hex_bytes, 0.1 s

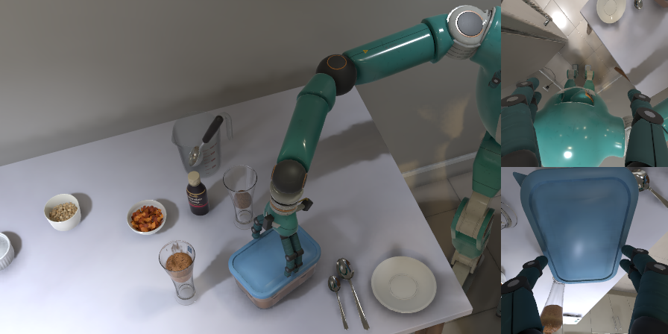R -41 1564 959, -17 97 -17, 62 -2 -78, 110, tips 0 -65 146, 12 62 147, -12 62 147. L 486 1213 1090, 1 100 1, -88 0 47, 126, tips 0 75 145, 12 -74 147, -12 -74 147. Camera 2443, -5 79 61, 100 6 0

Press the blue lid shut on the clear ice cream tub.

7F27FD8207F981D8042928007EB7F48008317E680083E7E6800800800800800800000800800800800800800800800800
